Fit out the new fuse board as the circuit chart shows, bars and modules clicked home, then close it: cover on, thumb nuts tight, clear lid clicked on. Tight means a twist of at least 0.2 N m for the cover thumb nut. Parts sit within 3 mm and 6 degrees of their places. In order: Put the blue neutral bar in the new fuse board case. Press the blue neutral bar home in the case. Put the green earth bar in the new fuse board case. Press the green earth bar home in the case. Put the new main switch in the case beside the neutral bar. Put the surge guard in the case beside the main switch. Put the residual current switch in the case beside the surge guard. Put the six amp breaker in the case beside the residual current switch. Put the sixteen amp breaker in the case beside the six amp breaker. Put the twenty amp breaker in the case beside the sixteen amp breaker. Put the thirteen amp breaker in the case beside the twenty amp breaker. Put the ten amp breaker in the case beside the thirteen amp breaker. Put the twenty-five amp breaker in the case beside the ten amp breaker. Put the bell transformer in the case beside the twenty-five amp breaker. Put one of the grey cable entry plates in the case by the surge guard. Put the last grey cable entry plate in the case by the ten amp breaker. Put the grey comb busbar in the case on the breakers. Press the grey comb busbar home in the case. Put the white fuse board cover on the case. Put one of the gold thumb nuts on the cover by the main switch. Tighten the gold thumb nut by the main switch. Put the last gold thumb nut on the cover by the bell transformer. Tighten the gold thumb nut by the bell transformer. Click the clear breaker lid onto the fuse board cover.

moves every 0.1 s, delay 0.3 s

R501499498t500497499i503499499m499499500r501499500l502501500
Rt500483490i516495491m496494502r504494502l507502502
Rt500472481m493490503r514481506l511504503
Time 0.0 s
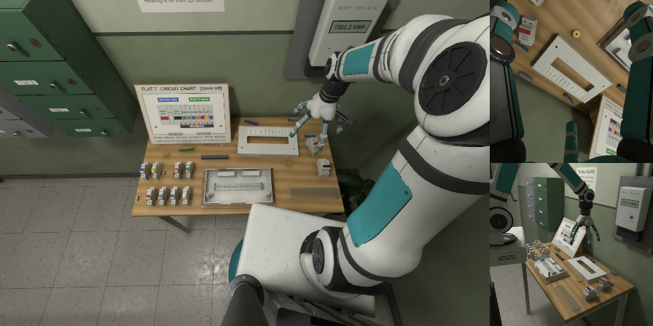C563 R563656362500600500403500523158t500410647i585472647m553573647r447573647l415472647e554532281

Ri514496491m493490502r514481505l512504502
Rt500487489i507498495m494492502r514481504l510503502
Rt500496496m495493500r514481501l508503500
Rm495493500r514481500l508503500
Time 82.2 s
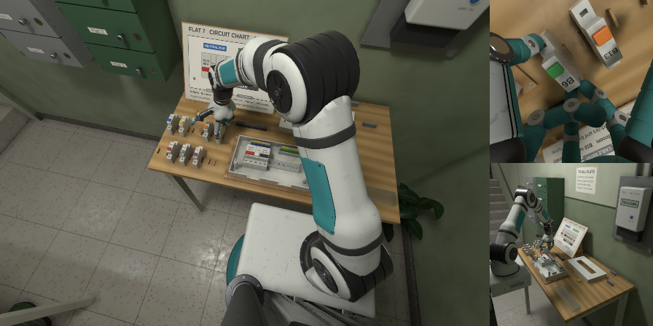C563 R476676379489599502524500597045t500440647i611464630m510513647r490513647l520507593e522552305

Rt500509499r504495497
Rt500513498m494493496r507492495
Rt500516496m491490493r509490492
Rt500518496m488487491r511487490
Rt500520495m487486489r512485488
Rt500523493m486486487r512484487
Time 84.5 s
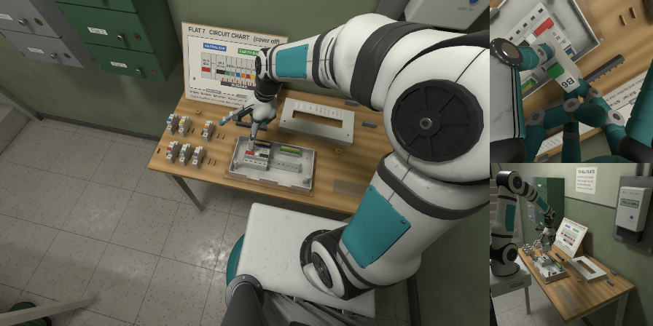C563 R511647356488599503524500597028t500453647i611464630m505508647r494508647l520507593e543530274

R523533486
R511539493
R504533498
R501523499
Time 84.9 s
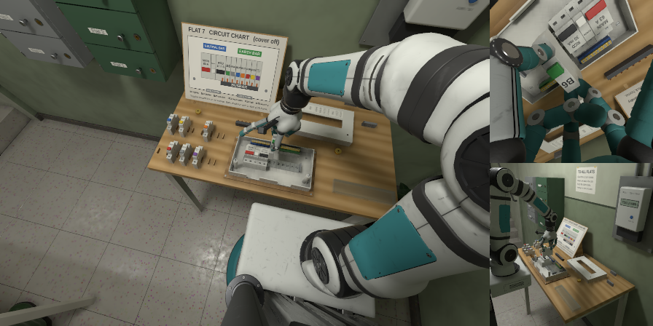C563 R527649346488599503523500597028t500453647i611464630m505508647r494508647l520507593e549527262

R501514499
R501506499
R501501499
hold
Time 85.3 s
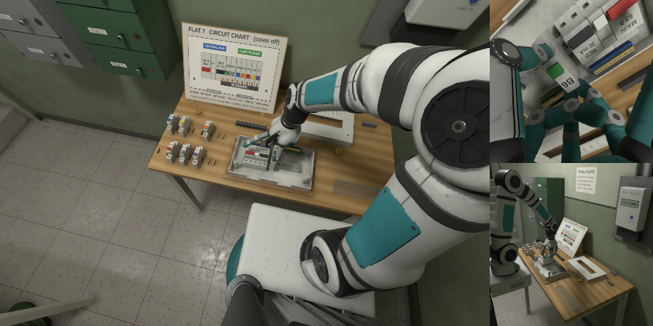C563 R529663344489599502524500597028t500453647i611464630m505508647r494508647l520507593e548529270

hold
R497504499500499500500
R494509500
R495511500500499499500
R498511500
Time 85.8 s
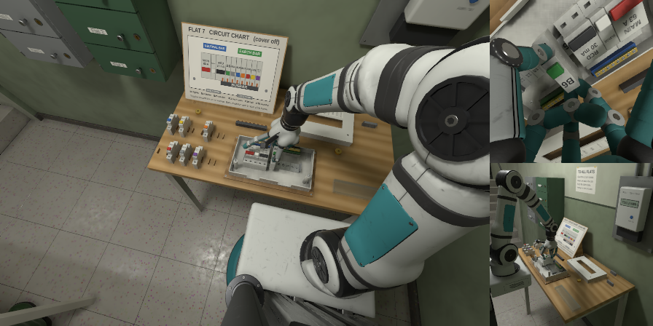C563 R529664344489599503524500597028t500453647i611464630m505508647r494508647l520507593e547529272

R499510499
R498508500
R499508500
R501509500
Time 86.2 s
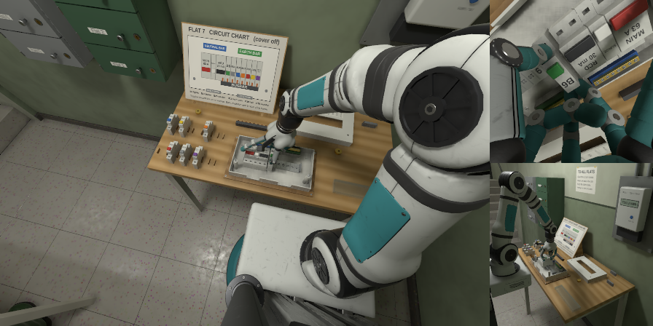C563 R527669345490599502522500598028t500453647i611464630m505508647r494508647l520507593e546531276

R501512500t500504499m497495497r505495497
R501514499t500507499m496493496r507494496
Rt500511499m494492495r509493495
R500510497t500516498m496496498r510493494
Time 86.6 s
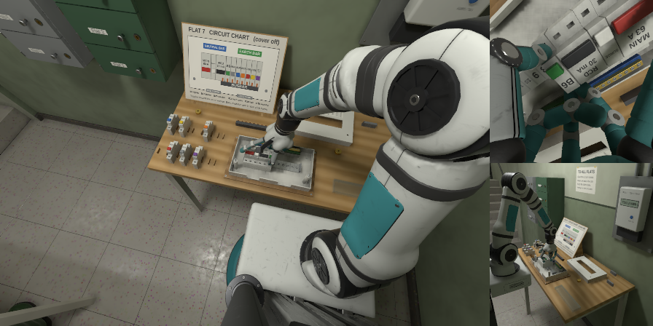C563 R526672345490599502522500598028t500452647i611464630m505507647r494507647l520507593e545532280

R500505497t500521497m494496497r512493494
R500500497t500526495m492496496r513493493
R500499498
hold
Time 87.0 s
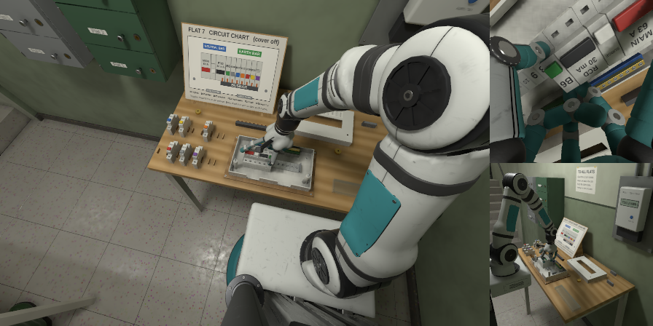C563 R526673346489599502523501597028t500450647i611464630m506506646r494505646l520507593e545532281

Rt500502498m497496498r502495497
Rt500504496m497496497r503492494
Rt500490499m504505500r498501499
Rt500476498r497506500
